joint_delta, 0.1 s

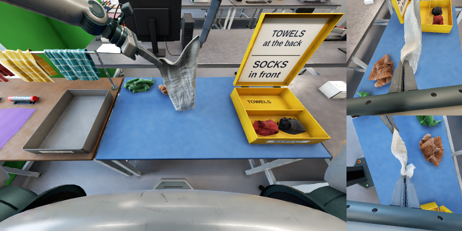R joints 125 28 -105 85 -54 86 -11, 622 -114 468, 1 19 -98, 91 -41 -7, 4. L joints 136 32 -143 110 -14 19 -58, 630 66 363, 26 -67 -70, -94 -33 -4, 3. Torso joints 739. Base. Head 0 54. Camera 129 0 654, 58 0 -81, 0 -100 0

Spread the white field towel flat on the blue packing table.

R488512515508494493442499 L523480509447450622532498 B500500500
